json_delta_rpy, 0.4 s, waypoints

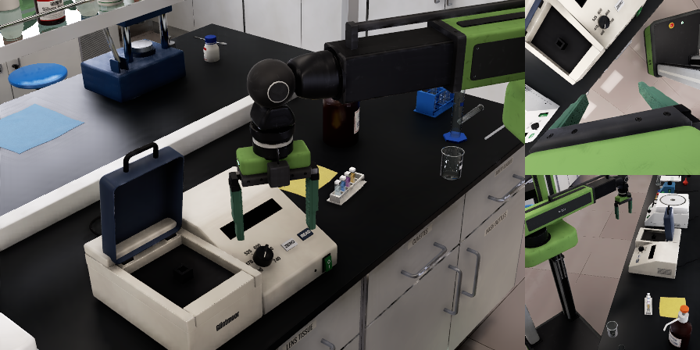R -20 680 1094, 0 0 -100, 0 -100 0, 110. Camera -1068 906 1813, 85 -17 -50, -21 -98 -3

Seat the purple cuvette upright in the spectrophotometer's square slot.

{"arm": {"position": {"x": 51.0, "y": -28.7, "z": -0.3}, "rotation": {"roll": 0.0, "pitch": 0.0, "yaw": -4.3}, "grip": 0.88}}
